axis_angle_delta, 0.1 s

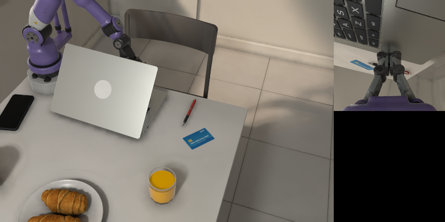R 374 -1 30, 43 -15 -89, -16 96 -24, 0. Camera 734 -826 866, -23 67 -71, 94 34 1

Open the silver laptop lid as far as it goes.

position: 0.0 -0.3 -0.7; rotation: 0.85 0.52 -0.04 11.2; gripper: 0.0
